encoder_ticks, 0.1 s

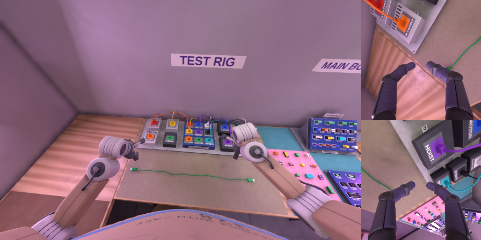R joints 18 21 -36 101 23 -107 46, 396 -309 904, 17 -31 -94, 78 -54 32, 24, tips 0 -21 146, 0 20 147. L joints 3 14 -25 113 14 -89 43, 401 243 907, 43 6 -90, -78 -48 -40, 24, tips 0 21 146, 0 -20 146. Torso joints 622. Base. Head 0 48. Camera 93 0 1490, 67 0 -75, 0 -100 0
2254,2288,1636,3201,2315,832,2569,24,0,-21,146,0,20,147,2086,2211,1760,3339,2209,1040,2540,24,0,21,146,0,-20,146,622,0,0,2048,2049,2595

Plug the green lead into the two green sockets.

2239,2291,1656,3179,2296,833,2514,24,0,-21,146,0,20,147,2155,2198,1740,3264,2158,949,2482,24,0,21,146,0,-19,147,622,0,0,2048,2049,2595
